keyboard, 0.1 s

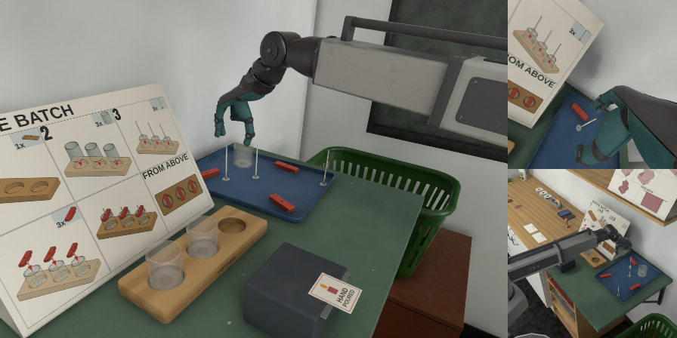R -36 277 752, 0 100 -1, -77 1 63, 68, tips 15 6 122, 24 89 123, 6 89 123, -8 31 78, -18 32 71. Camera 426, 2 43 90, 100 -5 0

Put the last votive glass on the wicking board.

> d3 f1 w22
